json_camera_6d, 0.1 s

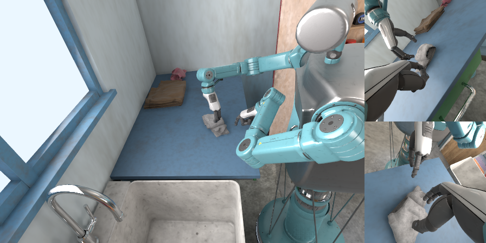R 171 -41 1145, 9 54 84, 26 80 -54, 61, tips 15 9 124, 21 84 125, 4 85 126. L 330 29 1078, 17 78 61, 91 12 -40, 0, tips 33 -78 95, 29 -110 121, 5 -40 64. Base. Camera 1634, -17 -78 -61
{"right": {"position": [0.171, -0.041, 1.145], "rotation": [0.961, -0.268, 0.071, 0.263, 0.800, -0.538], "gripper": 0.061, "thumb": [0.015, 0.009, 0.124], "index": [0.021, 0.084, 0.125], "middle": [0.004, 0.085, 0.126]}, "left": {"position": [0.330, 0.029, 1.078], "rotation": [0.379, -0.618, 0.689, 0.911, 0.116, -0.397], "gripper": 0.000, "thumb": [0.033, -0.078, 0.095], "index": [0.029, -0.110, 0.121], "middle": [0.005, -0.040, 0.064]}, "base": [0.000, 0.000, 0.000]}

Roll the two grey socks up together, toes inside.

{"right": {"position": [0.168, -0.048, 1.146], "rotation": [0.962, -0.264, 0.064, 0.248, 0.757, -0.605], "gripper": 0.060, "thumb": [0.015, 0.009, 0.124], "index": [0.021, 0.084, 0.125], "middle": [0.004, 0.085, 0.126]}, "left": {"position": [0.330, 0.029, 1.078], "rotation": [0.379, -0.618, 0.689, 0.911, 0.116, -0.397], "gripper": 0.000, "thumb": [0.033, -0.079, 0.095], "index": [0.029, -0.111, 0.122], "middle": [0.005, -0.039, 0.065]}, "base": [0.000, 0.000, 0.000]}
